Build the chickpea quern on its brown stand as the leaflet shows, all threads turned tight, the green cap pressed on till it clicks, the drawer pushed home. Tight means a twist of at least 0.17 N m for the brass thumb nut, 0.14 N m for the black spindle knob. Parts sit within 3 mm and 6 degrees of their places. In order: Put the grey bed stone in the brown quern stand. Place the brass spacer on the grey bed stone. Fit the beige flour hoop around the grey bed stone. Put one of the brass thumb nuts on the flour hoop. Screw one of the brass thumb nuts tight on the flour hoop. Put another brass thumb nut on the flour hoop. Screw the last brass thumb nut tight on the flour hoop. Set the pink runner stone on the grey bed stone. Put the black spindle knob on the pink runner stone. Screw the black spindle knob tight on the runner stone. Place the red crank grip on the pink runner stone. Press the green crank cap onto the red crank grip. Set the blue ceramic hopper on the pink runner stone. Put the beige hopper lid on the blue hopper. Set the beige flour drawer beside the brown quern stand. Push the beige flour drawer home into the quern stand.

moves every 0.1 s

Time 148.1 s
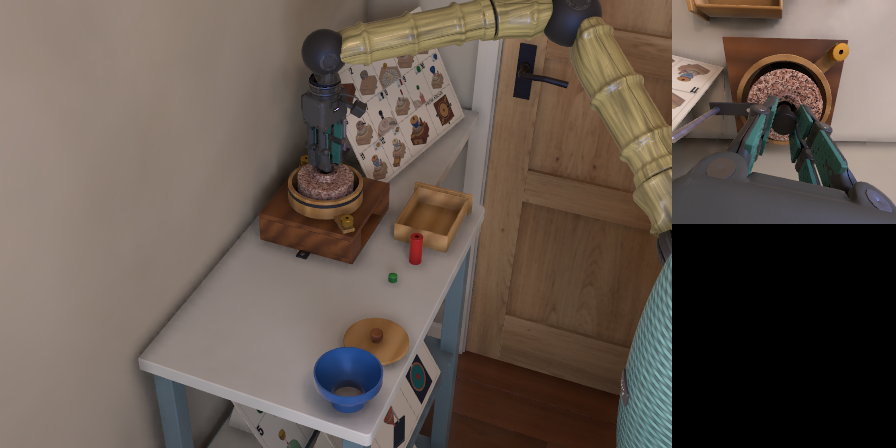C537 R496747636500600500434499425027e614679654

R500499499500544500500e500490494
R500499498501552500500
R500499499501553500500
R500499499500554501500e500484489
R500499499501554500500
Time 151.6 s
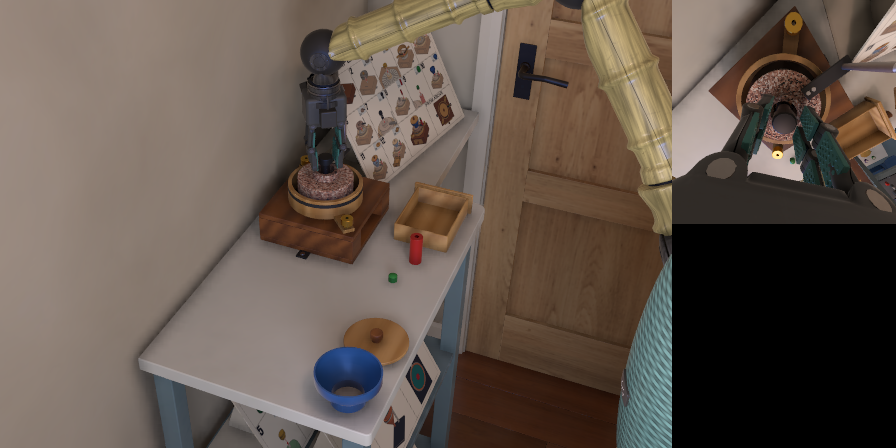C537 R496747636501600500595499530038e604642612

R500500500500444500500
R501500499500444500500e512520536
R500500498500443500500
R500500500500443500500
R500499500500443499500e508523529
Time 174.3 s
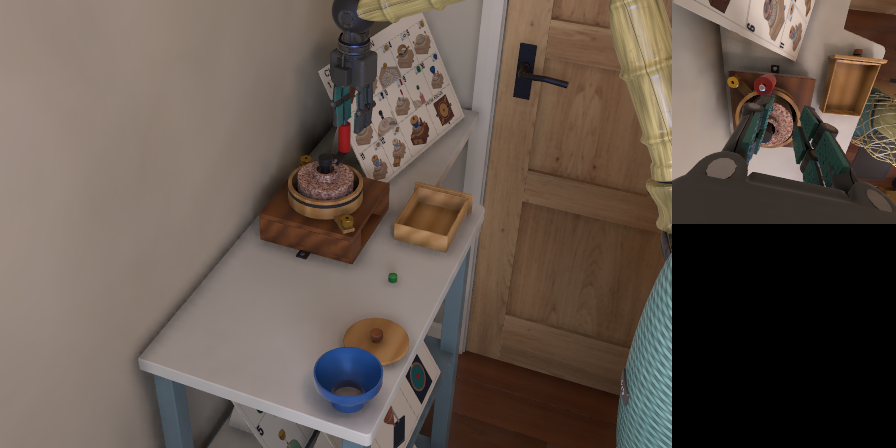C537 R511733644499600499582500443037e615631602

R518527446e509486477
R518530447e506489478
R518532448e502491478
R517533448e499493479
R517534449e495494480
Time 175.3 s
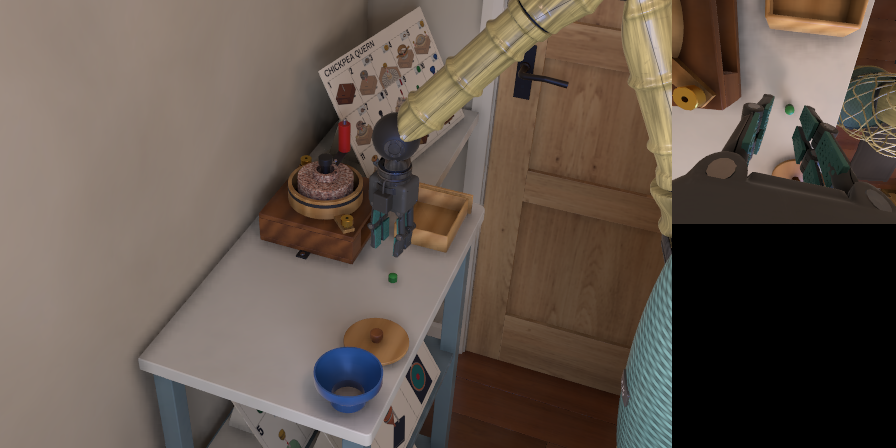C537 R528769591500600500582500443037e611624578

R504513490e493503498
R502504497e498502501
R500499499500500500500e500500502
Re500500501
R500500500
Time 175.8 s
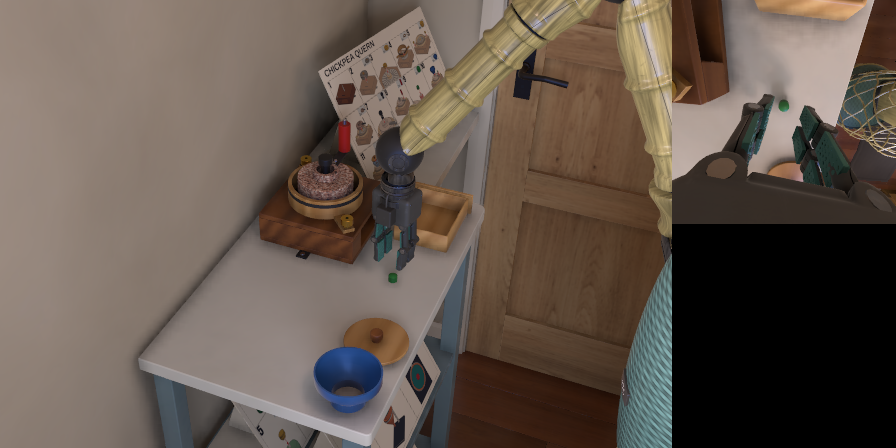C537 R529772589500600500582500443037e609624577

R500502500
R500513500
R500525500
R500530500
R500527500499500500500
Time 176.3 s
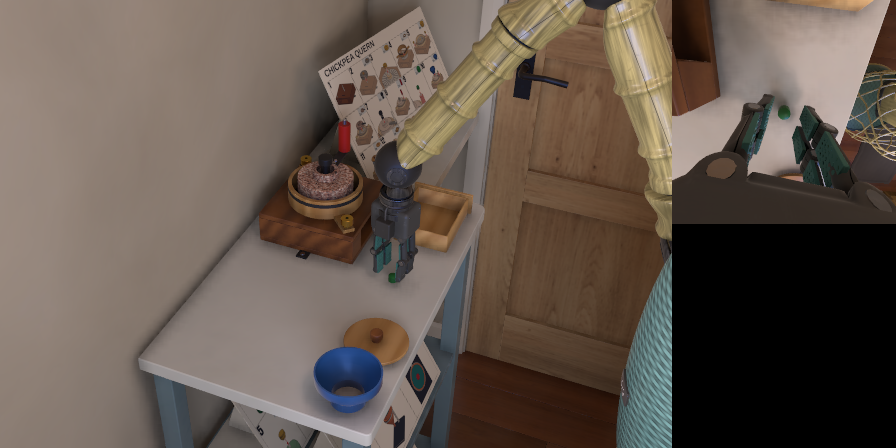C537 R529781589500600500582500443037e602628578

R501515500
R501505500
hold
R500499499
hold
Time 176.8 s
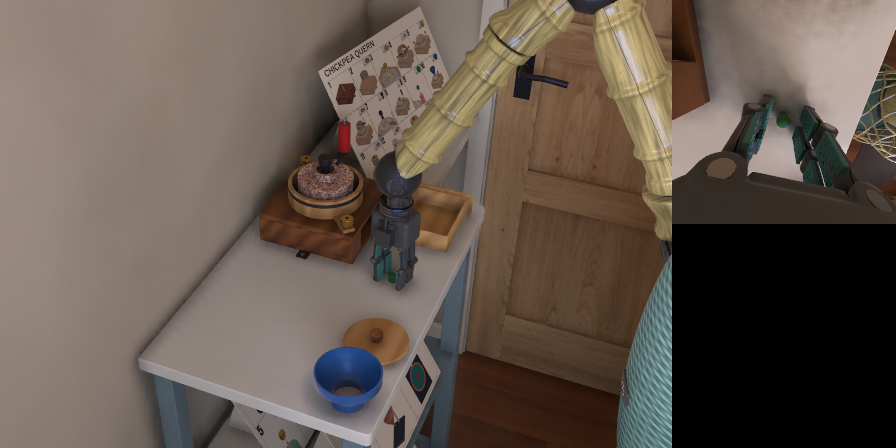C537 R529785589500600499582500443037e599630579

hold
R500500499500500500463
hold
R500500500
hold
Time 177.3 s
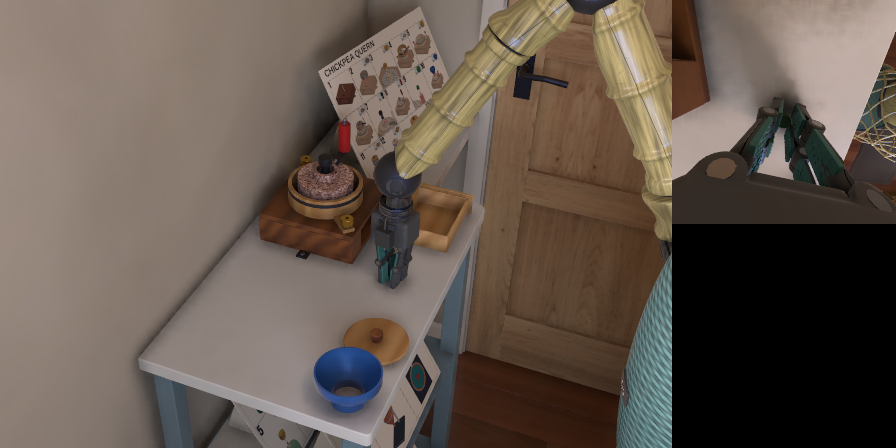C537 R529785589500600499582499443014e599630579

hold
hold
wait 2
R500490501e509496501
R499479503e517492502
R496467512e522490505
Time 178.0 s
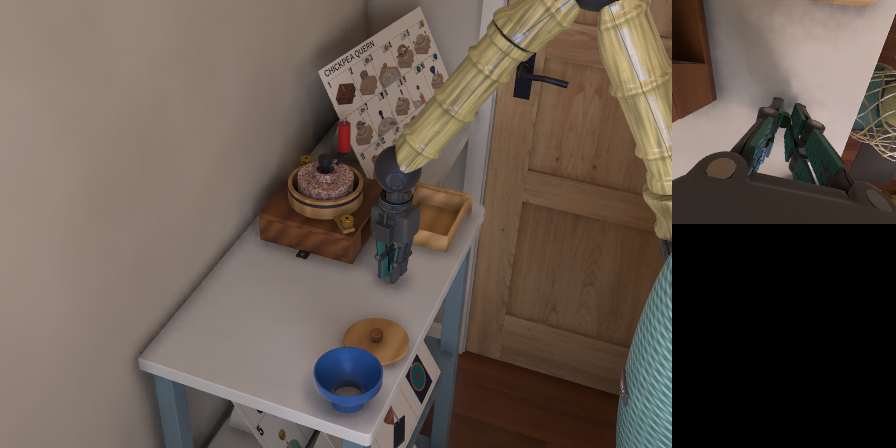C537 R529781589500600499582500443013e603628580

R493461522e524491509
R489459532e523494514
R487459538e520497515
R486460541e515499516
R485463542e511501517
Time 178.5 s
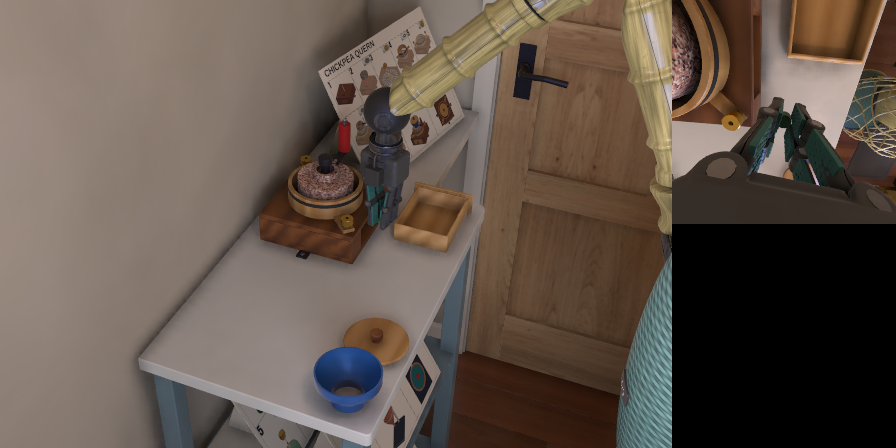C537 R523759607500600498582499443013e615625587

R484465544e507503517
R484466545e504505518
R484467545e501507518
R484468546e498508518
R483470548e495510519
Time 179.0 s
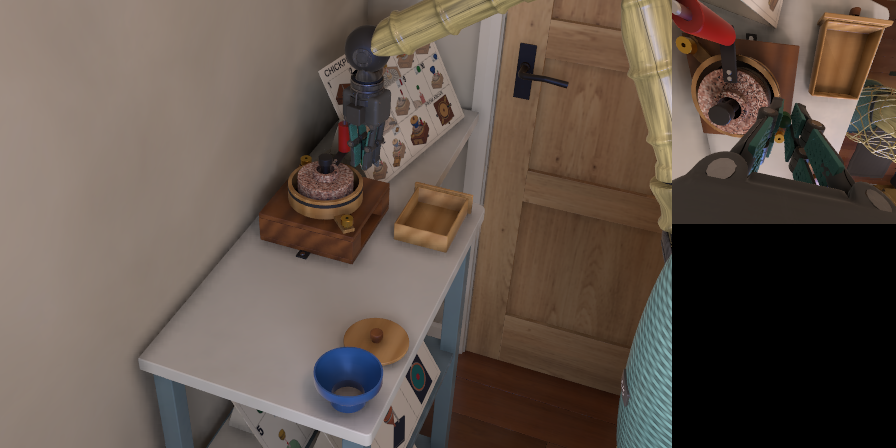C537 R515741631500600498582499443013e617628597

R483473548501501500500e492512519
R483477548e489514519
R484481546501500500500e487515519
R488492535e487514516
R492503523e490511511
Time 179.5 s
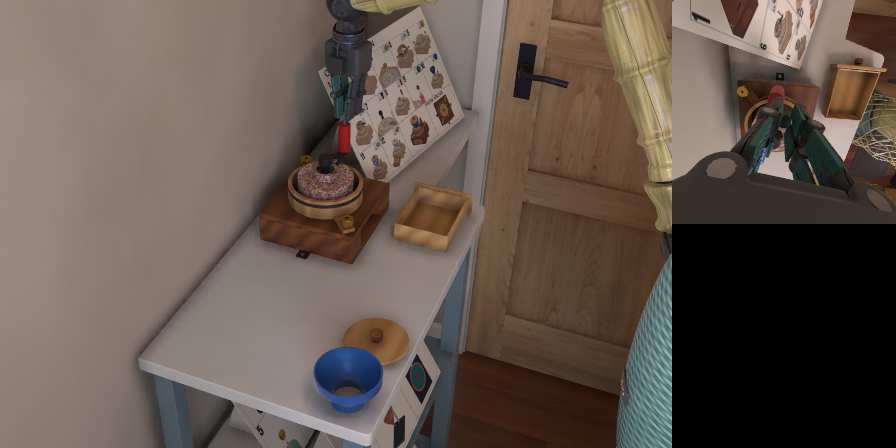C537 R507730656500600498582499442013e612635608

R495505511
hold
hold
hold
hold
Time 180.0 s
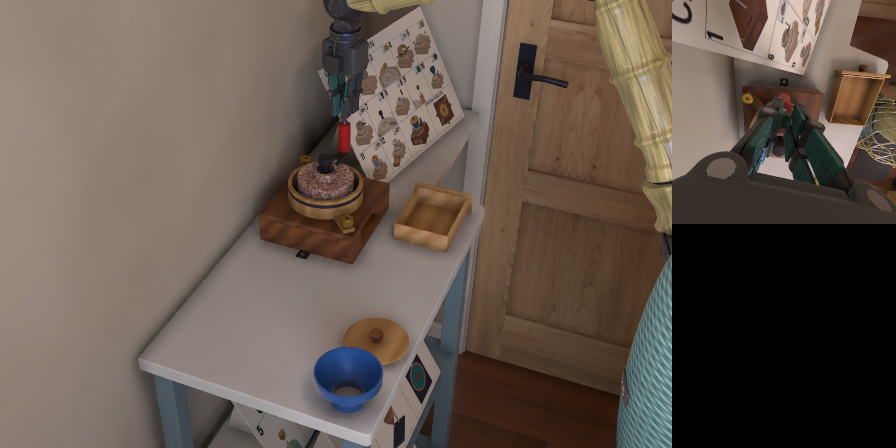C537 R506731659500600499582500442013e610637609

hold
hold
hold
hold
R500505499
R500509499
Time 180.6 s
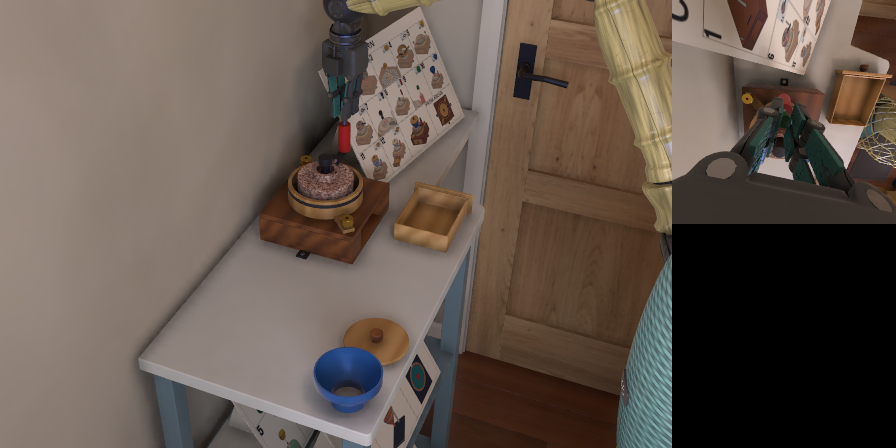C537 R506733658500600499582500442013e610637609

R500510500
R500509500
R500505499
hold
R500499499
hold
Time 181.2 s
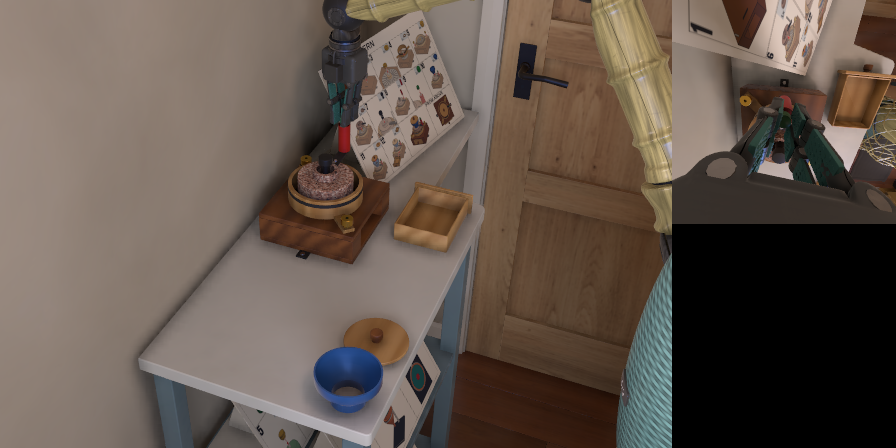C537 R506736659500600499582500442013e609638610

hold
hold
R500502499
R500505499
R500507499
R500509499
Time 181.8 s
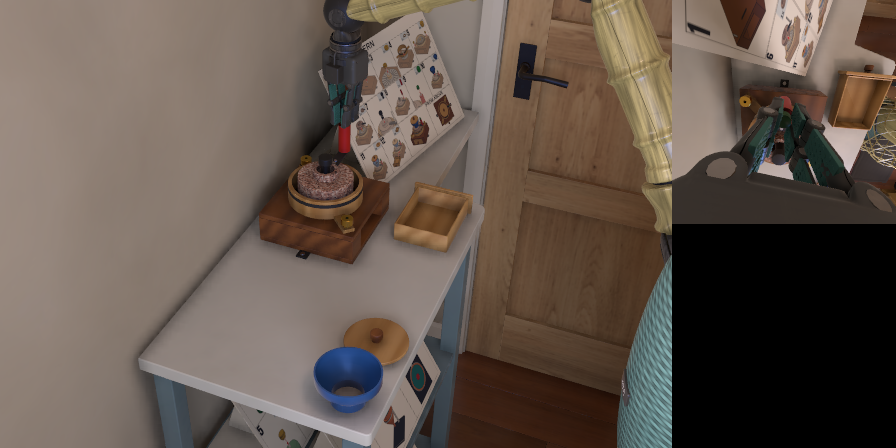C537 R506736659500600500582500442013e608638610

R500509499
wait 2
R499505499
R499500499
R500496499
R500492499
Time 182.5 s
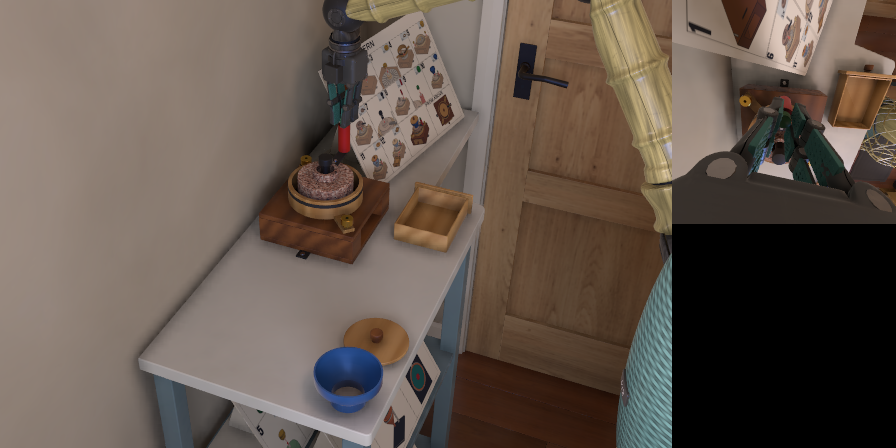C537 R506736659500600499582499442013e608638610

hold
hold
hold
R501500500e501501504
R500503500e501502505
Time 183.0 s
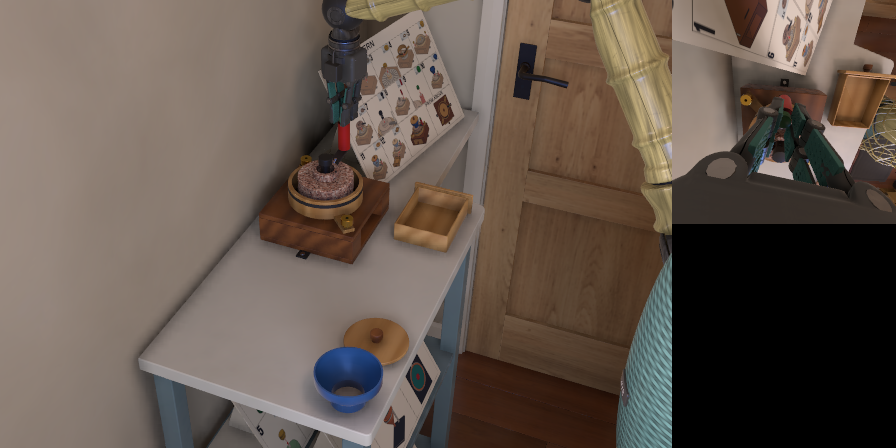C537 R505736658500600499582500442013e608638610

R500503500
R500501499
hold
hold
R500500499500500500515
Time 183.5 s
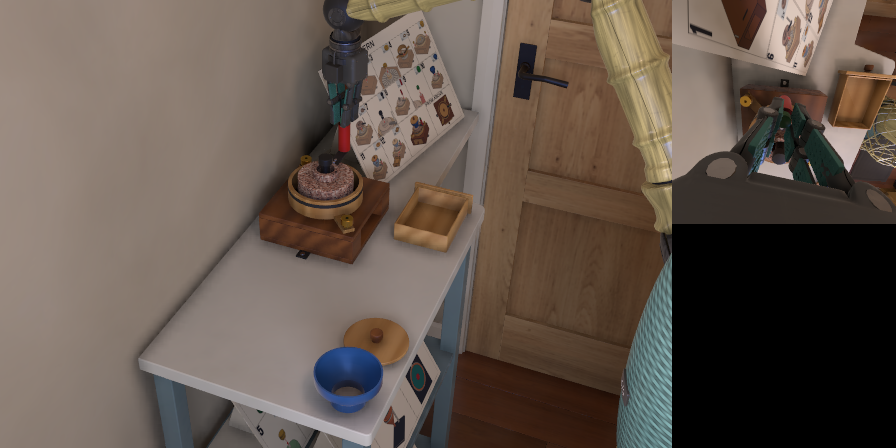C537 R506736659500600499582500442013e609638611

hold
hold
hold
hold
hold
hold
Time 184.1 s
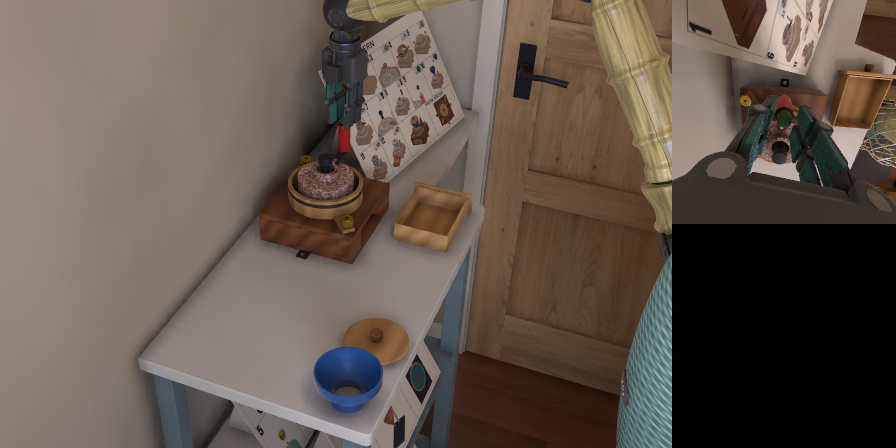C537 R506736659500600499582500442028e609638611

R500489499
R500479496
R499480483
R498489469
R497498454e502488477
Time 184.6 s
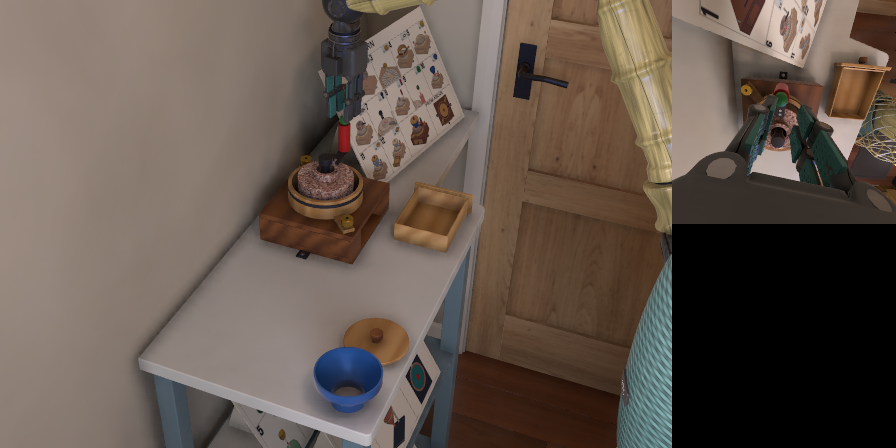C537 R505730652500600499582500442028e610635605

R496503444e501487474
R496507440e498487472
R496509440e496489471
R496512440e495491471
R496513441e494493471
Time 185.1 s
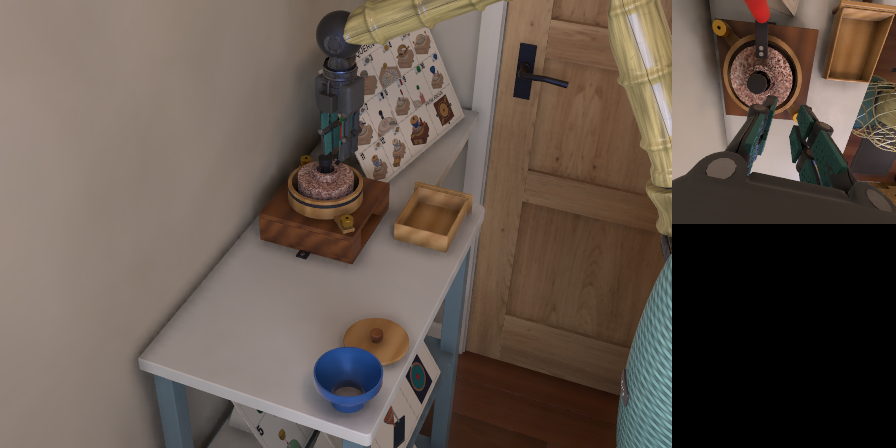C537 R503734621500600499582500442028e609628589

R495513441500500500500e493494471
R495514441e492495471
R496515441e491496471
R496515441e491497471
R496515442e490499471
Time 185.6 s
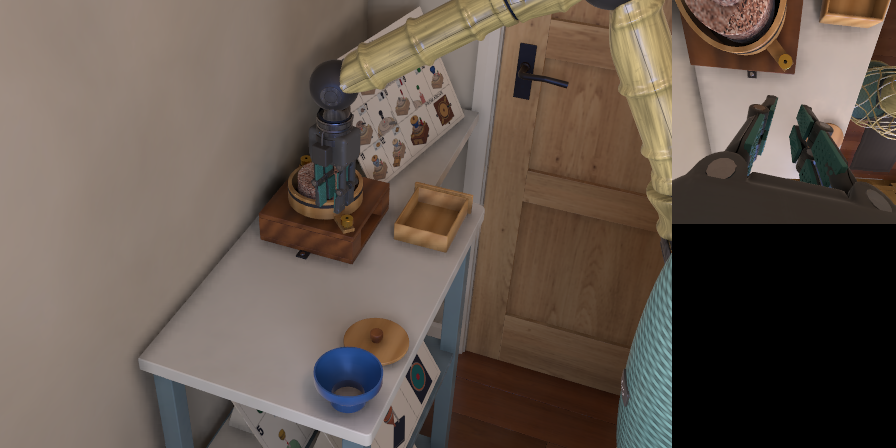C537 R500742589500600500582500442028e604625572

R496516442e489500470
R495517441e488501469
R496517441e488503469
R496518442e488504469
R496518443e487506469
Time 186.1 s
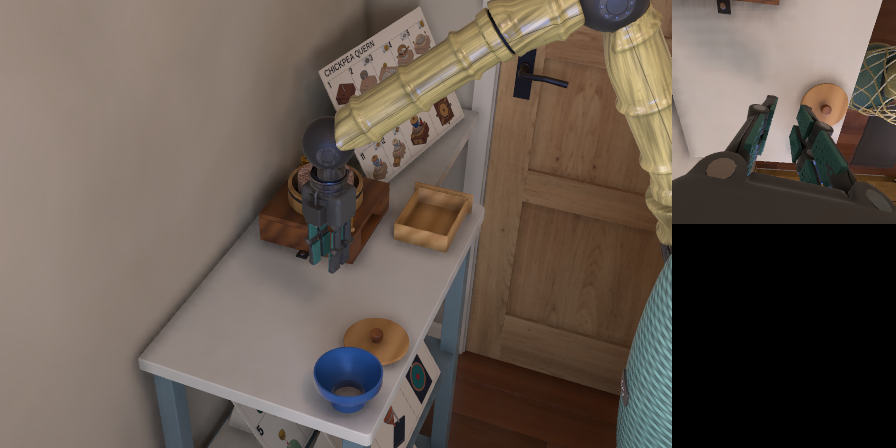C537 R498751557500600500582500442028e598626554

R495519443e487507469
R496520443e486508468
R496521444500500500500e486509468
R496521448e486511470
R496520459
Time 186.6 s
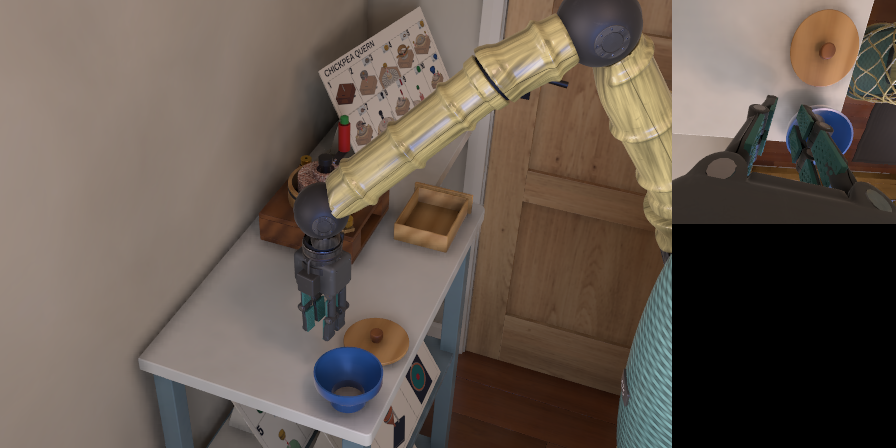C537 R495762527500600501582500442028e591631536

R498516473
R499509487
hold
hold
hold
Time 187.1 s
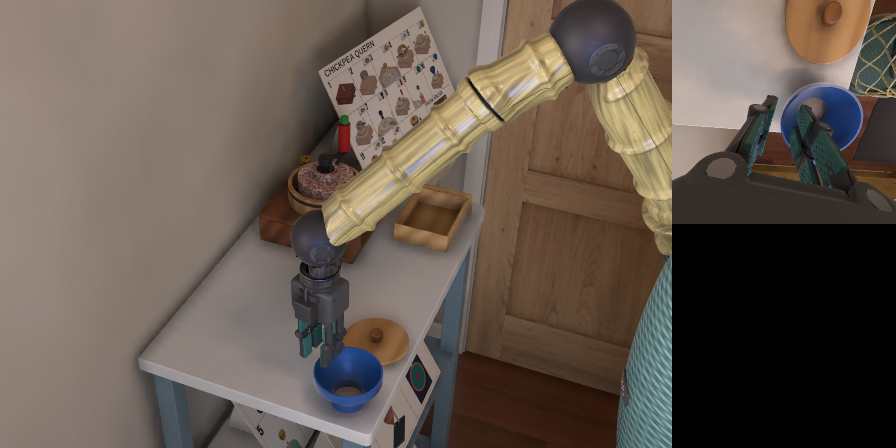C537 R495766519500600500582500442028e588633531

hold
hold
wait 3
R501511500
R501521500
R500517499
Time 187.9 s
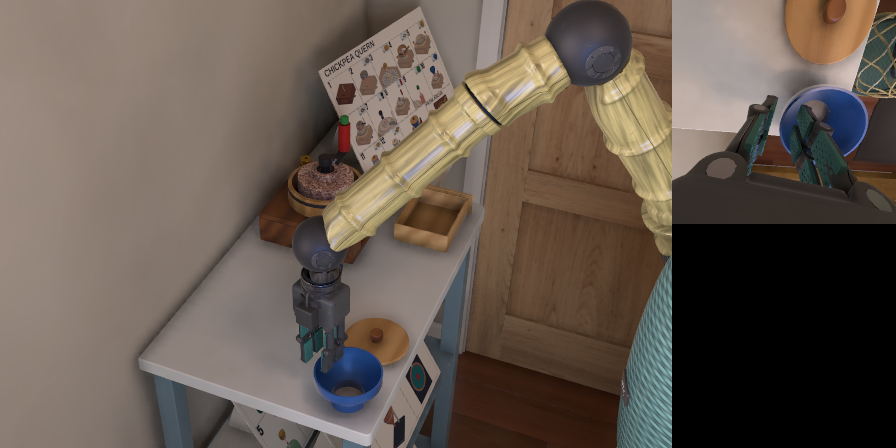C537 R495771519500600500582500442028e586635531

R500506499
hold
hold
hold
R500500500500500500471
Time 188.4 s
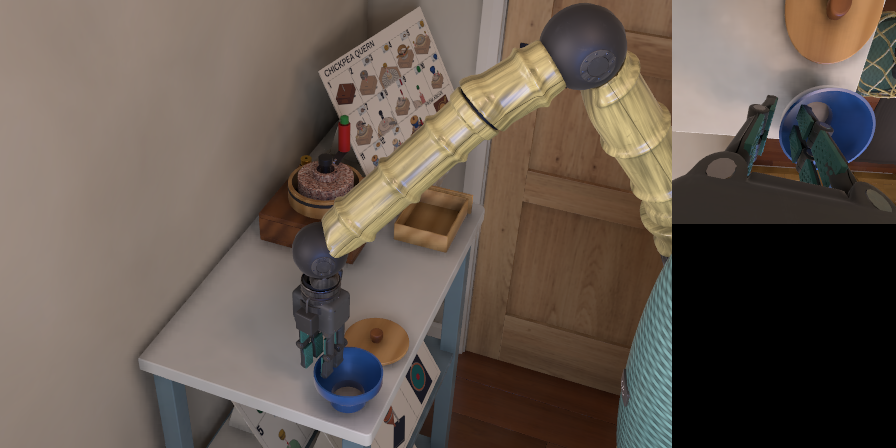C537 R495773519500600500582500442028e585636531

hold
hold
hold
hold
hold
R500491504
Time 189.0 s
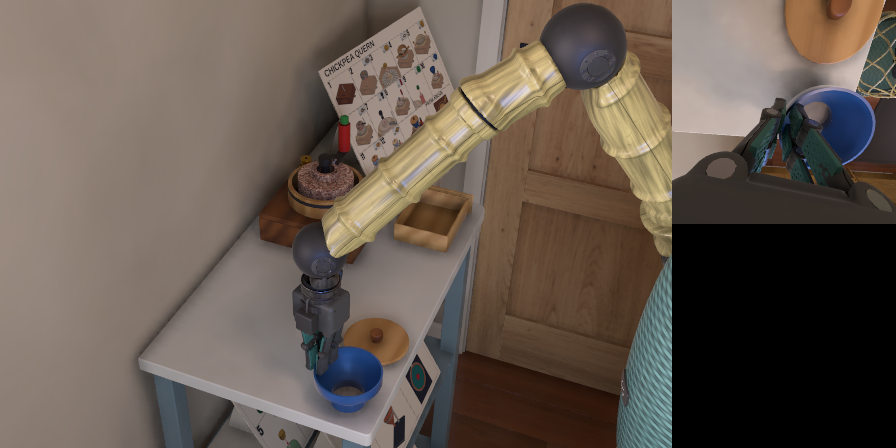C537 R495772519500600500582500442008e585636531

R500482511
R499474526e511490521
R497471541e510489531
R495470553e510490535
R495471556e510492534
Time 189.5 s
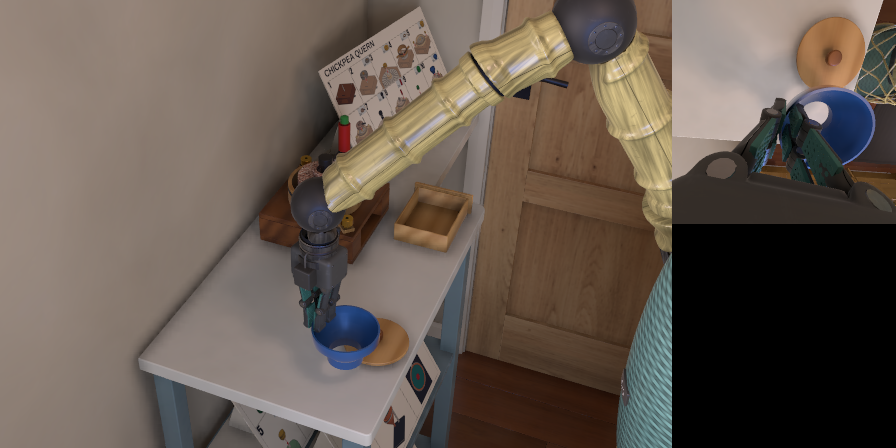C537 R494760536500600499582500442008e591630542

R495473557e509494533
R495473558e509496533
R495474559e508497533
R495475559e507499532
R495475559e506500531
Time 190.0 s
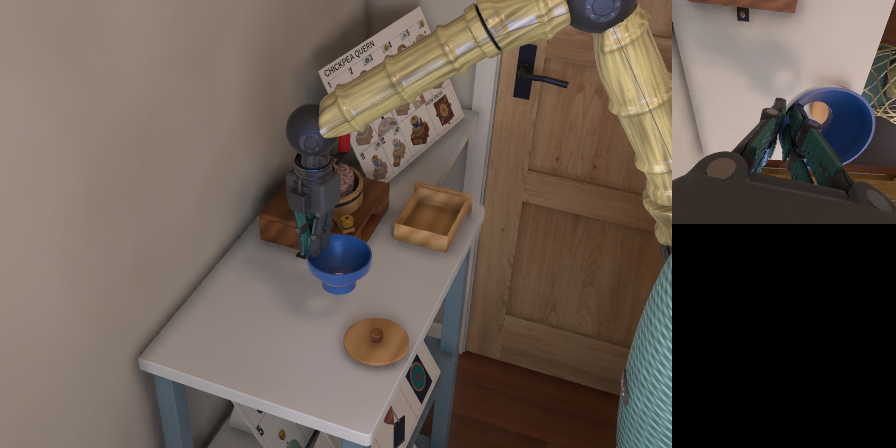C537 R491747565500600499582500442008e596628561

R495476558e505502531
R495476559e504503531
R494477559e502505530
R494479560e501506530
R495480560e500508530
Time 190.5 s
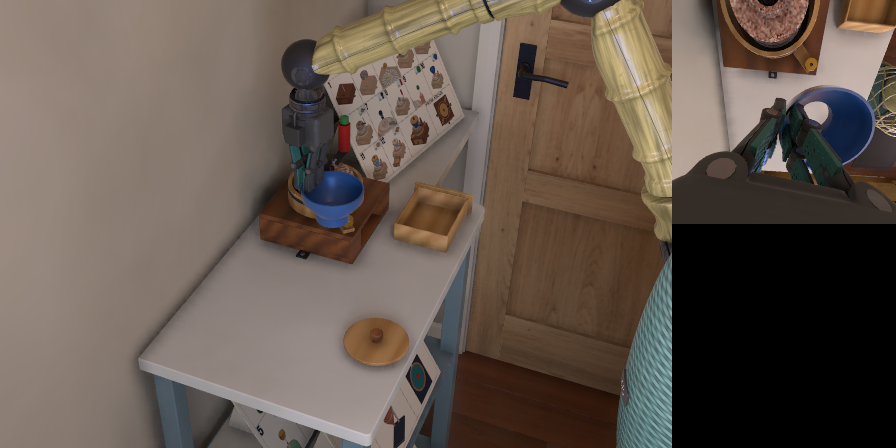C537 R488733600500600499582500442008e598630579

R495481560e499510530
R495482560500501500500e496512529
R494486561e494515530
R494491560e493517529
R495501550501500500500e491516525
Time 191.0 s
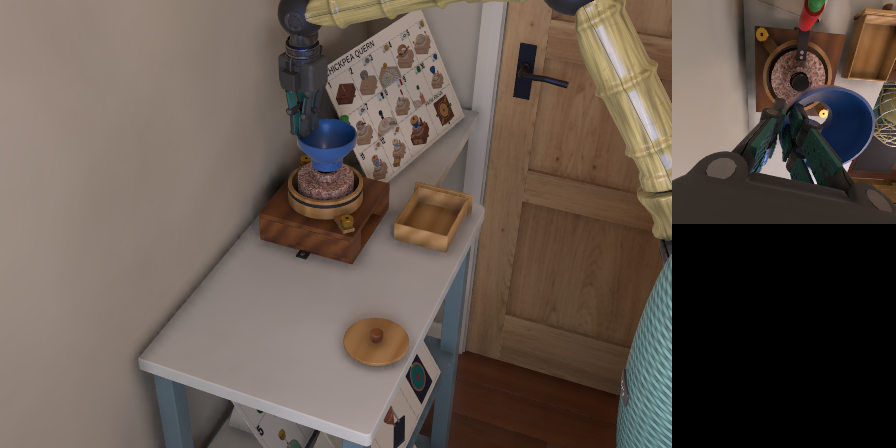C537 R485725634500600499581499442008e596637596

R497511536
R498520518
R499524504
R500516498
hold
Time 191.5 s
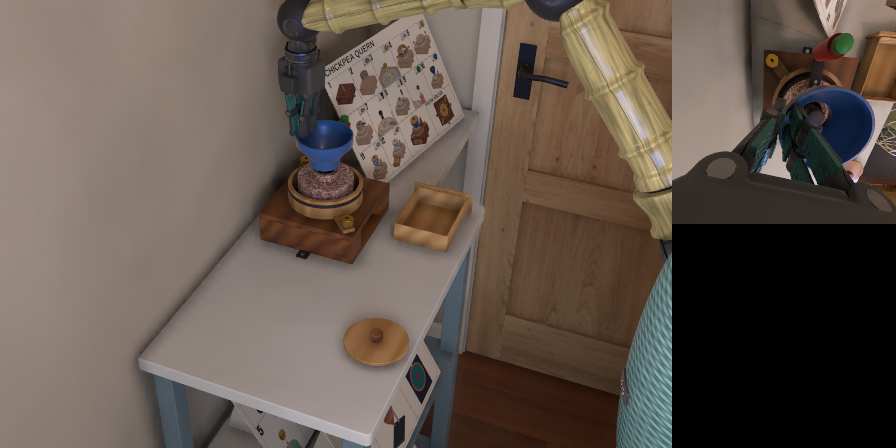C537 R484735644500600500581500442008e592642601

hold
hold
hold
R500500498
hold
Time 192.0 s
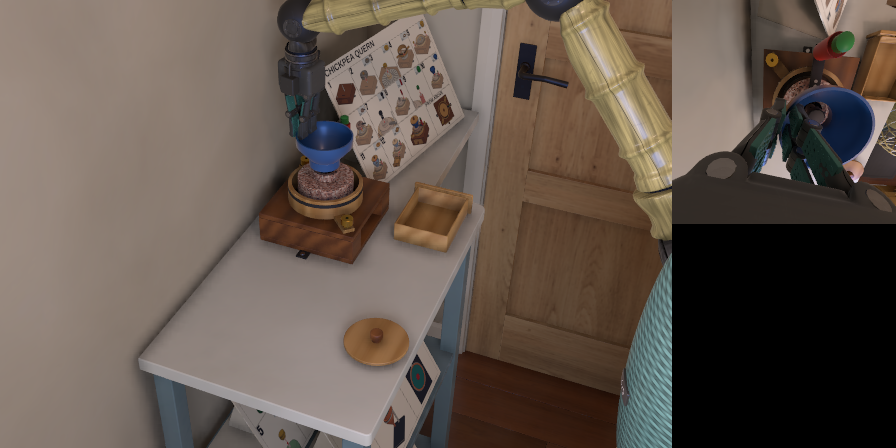C537 R485735644500600500581500442008e592642601

R500499498
hold
hold
hold
R501503499
R502507500499501499500
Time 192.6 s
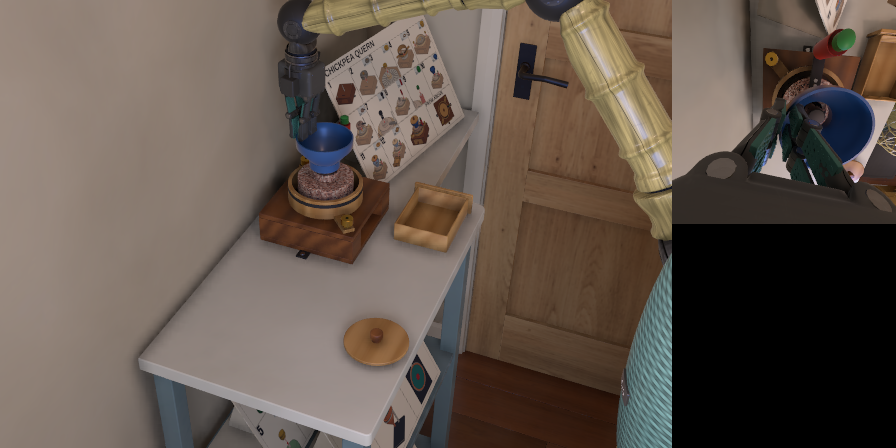C537 R485736643500600500581500442008e592642601

R501509500
R500508500
R500507499
R500507499
R500507499
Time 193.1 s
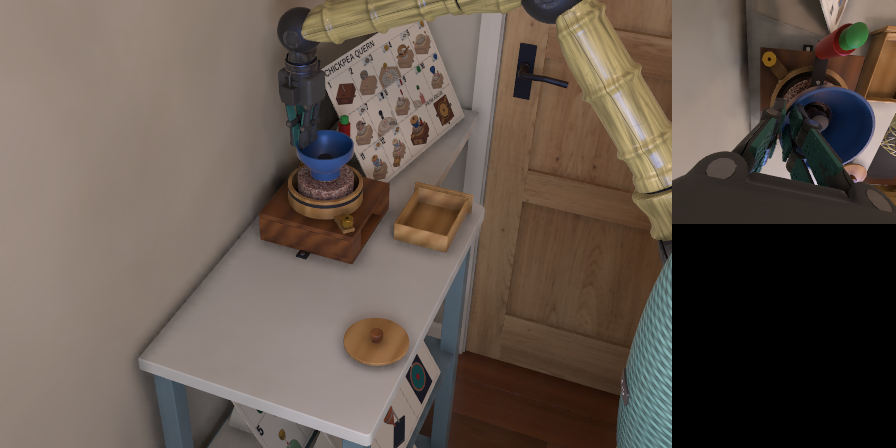C537 R485740644501600500581499441008e591643601

R500506499
R500504499
hold
hold
R500501499500500500515
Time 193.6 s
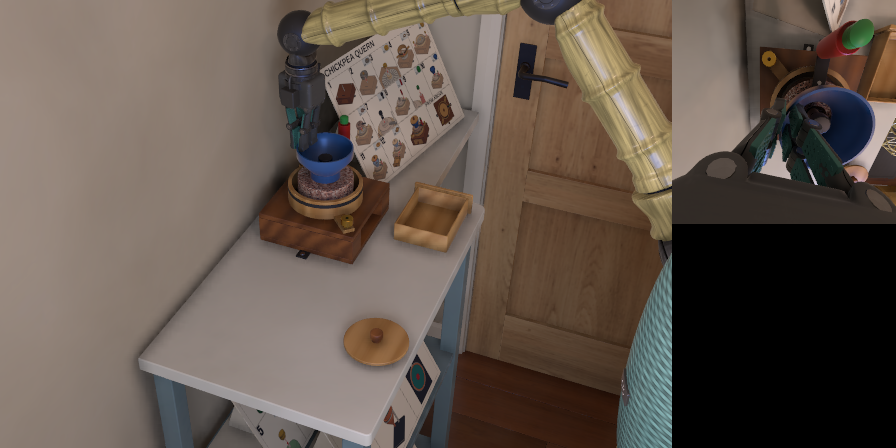C537 R485742644501600500581499441008e590644602

hold
hold
hold
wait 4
R501500500
hold
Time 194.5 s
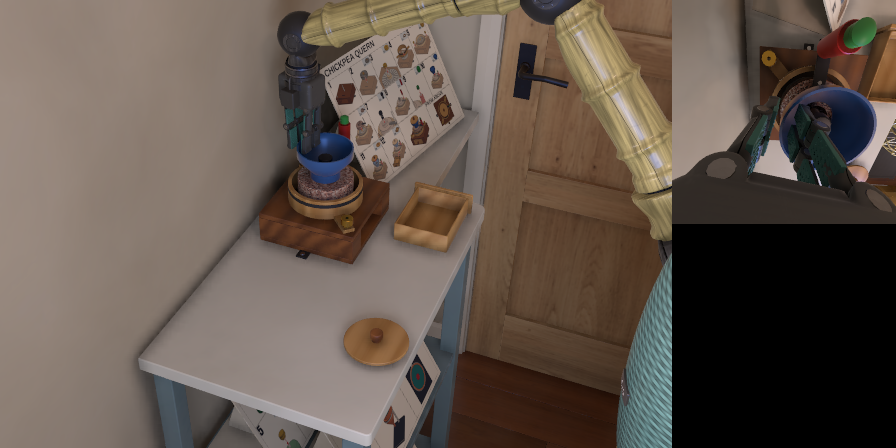C537 R485742644501600500581499441023e590644602

hold
hold
R500488499e505498502
R501476498500500500519
R505469488
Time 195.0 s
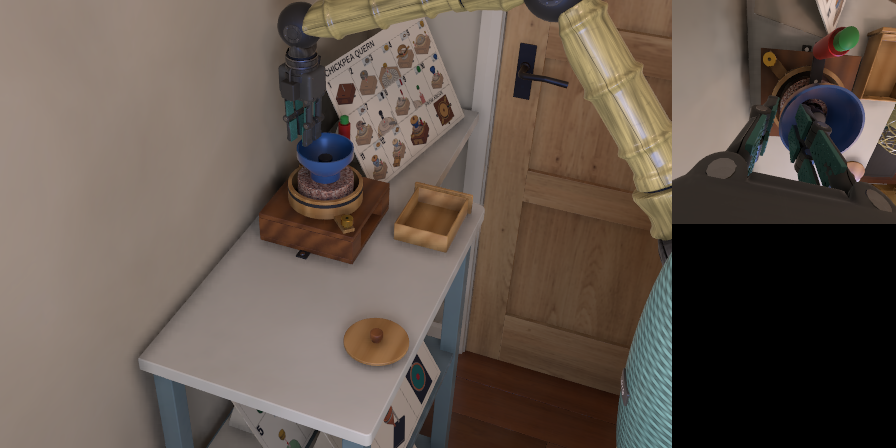C537 R485736643501600499581499441033e592643602

R509471475
R514482459
R518495449e520478475
R520506444e519480474
R520511444e516482473
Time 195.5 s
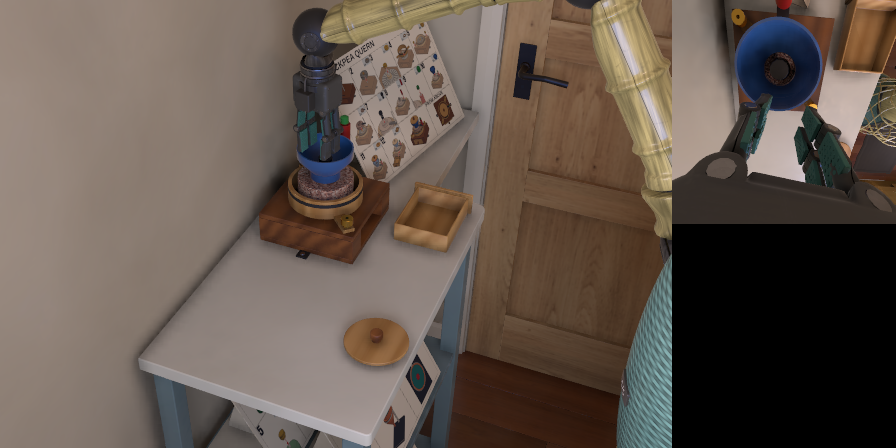C537 R494732619500600500581500441042e601632589

R519515445e513484473
R518517445e511487474
R519520446e509489474
R519522447e507490474
R518522448e505492474
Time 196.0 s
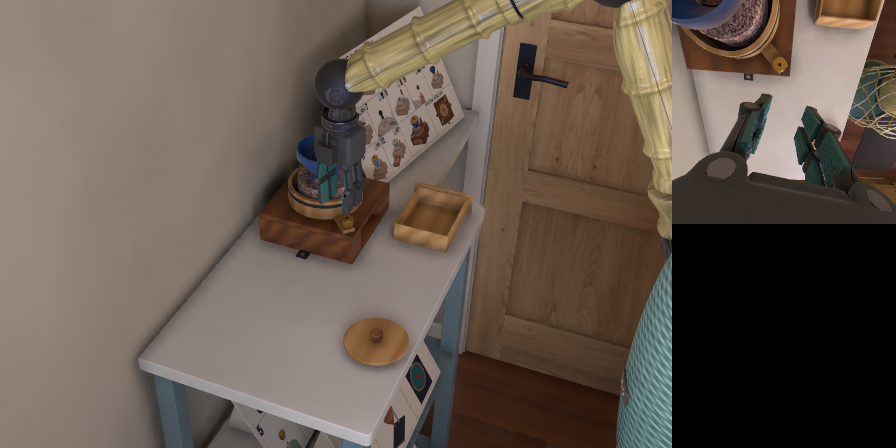C537 R504742589500600500581500441042e607625574

R518524448e504494475
R518525448499501500500e502495475
R517526449e500496474
R517528450e497498474
R517530451e495500475
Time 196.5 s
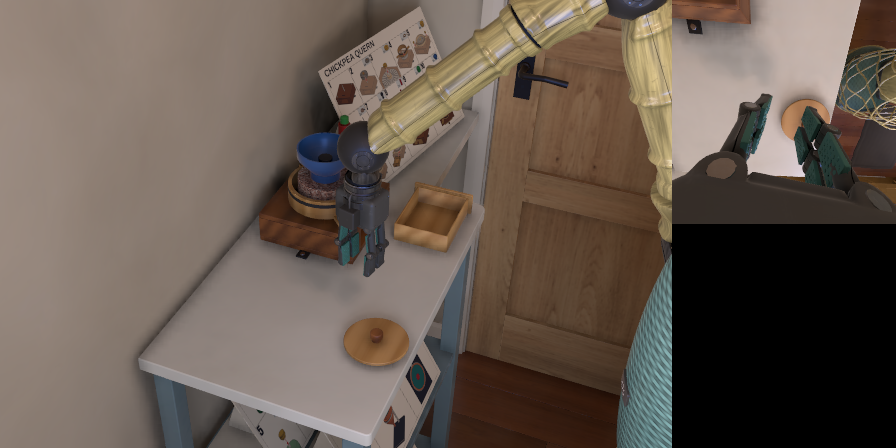C537 R513756561500600500580500441042e607622559

R517532453e492502475
R515532457e490504477
R511529468e488505484
R507524481e488505491
R503514492e493503497
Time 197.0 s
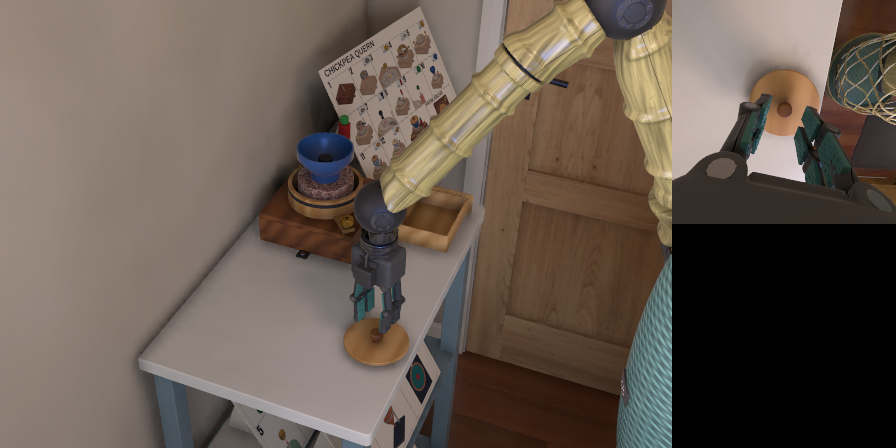C537 R519772544501600500580499441042e601625547

Re498501501
hold
hold
R500510500500500501500
R500520499
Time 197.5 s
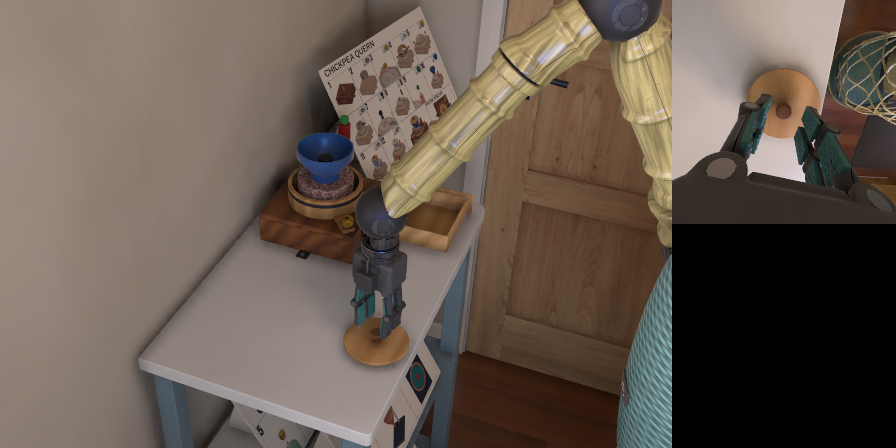C537 R520775544500600499580500441042e599625547

R500524499
R499520500
R500512500
hold
hold
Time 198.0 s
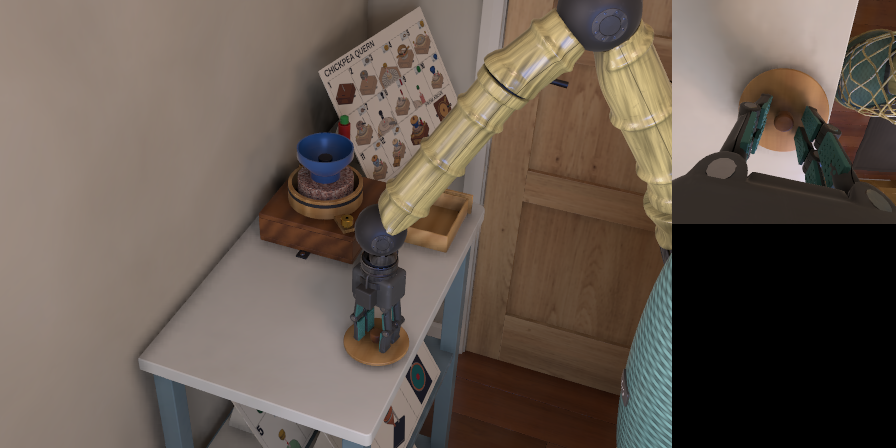C537 R519782544500600499580500440042e593629546

hold
R500500500501500500460
R500500500501500500460
R500499500500500500460
hold
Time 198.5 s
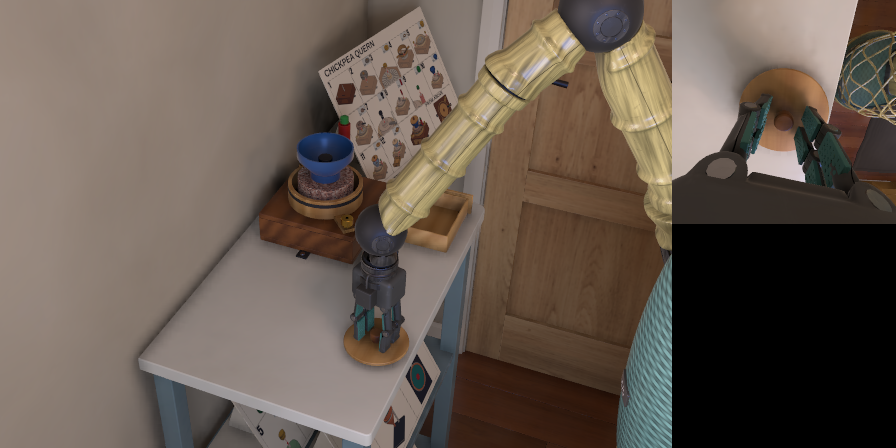C537 R519782544500600500580500440042e594629545

hold
hold
R500500499500500500472
hold
hold
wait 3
